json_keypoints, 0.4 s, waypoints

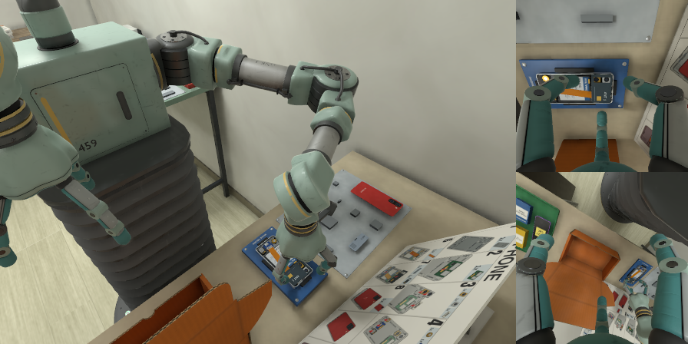R 312 -121 298, 0 0 -100, 0 100 0, 142, tips 0 -82 147, 71 41 147, -71 41 147. L 485 183 46, 0 7 -100, 87 49 3, 73, tips 0 43 146, 40 -23 147, -39 -23 147. Base. Camera 684 -86 608, -57 48 -66, 67 75 -4
{"right": {"points": [312.9, -120.6, 418.5, 312.5, -201.7, 298.5, 312.5, -39.6, 298.5], "thumb": [0.0, -81.8, 146.7], "index": [70.7, 40.8, 146.7], "middle": [-70.7, 40.8, 146.7]}, "left": {"points": [485.2, 175.0, 165.9, 525.9, 205.9, 47.7, 444.8, 160.1, 44.6], "thumb": [0.0, 43.2, 146.0], "index": [39.6, -22.8, 147.2], "middle": [-38.8, -22.5, 146.6]}, "base": [0.0, 0.0, 0.000]}

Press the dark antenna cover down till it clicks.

{"right": {"points": [313.0, -120.2, 418.4, 312.8, -201.3, 298.4, 312.8, -39.2, 298.4]}, "left": {"points": [484.5, 205.1, 165.0, 525.2, 244.4, 49.4, 444.2, 199.0, 42.9], "thumb": [0.0, 45.0, 146.3], "index": [38.8, -22.1, 146.2], "middle": [-38.5, -22.4, 146.8]}, "base": [-0.3, 0.3, 0.000]}
